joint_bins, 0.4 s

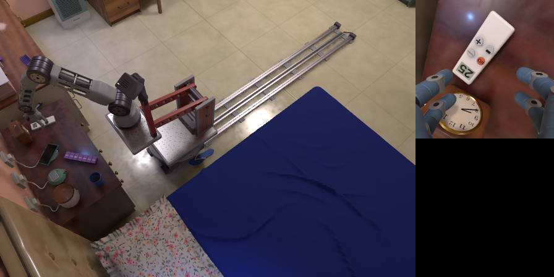R joints 39 46 102 -15 20 -143, 772 -410 102, 10 -20 -97, -46 86 -23, 82, tips 18 -49 146, 18 49 146, -18 49 146, -18 -49 146. Torso joints 322. Base. Camera 549 1072 1819, -30 -36 -88, -79 62 2

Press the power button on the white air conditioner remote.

132 131 126 107 120 150 166 128 128 128 128 128 128 128 128 128 128 128 128 128 128 128 128
